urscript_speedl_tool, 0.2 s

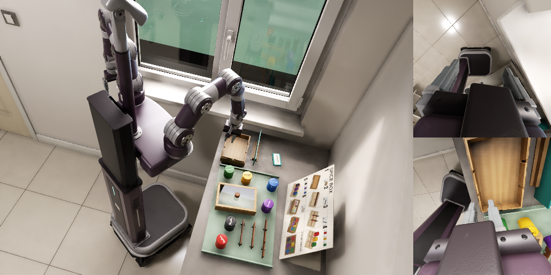R 254 1423 1155, -6 100 3, 97 6 -24, 26. L -387 1349 1419, 0 100 -1, 87 0 49, 94. Base. Camera 1544, 7 77 63, 100 -9 0

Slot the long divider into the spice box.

speedl(in_tool([-0.225, 0.137, -0.037, -0.02, -0.01, -0.02]), a=5) # right
rq_move(184) # right
speedl(in_tool([0.000, 0.000, 0.000, 0.00, 0.00, 0.00]), a=5) # left
rq_move(0) # left
set_base([0.000, 0.000, 0.00])
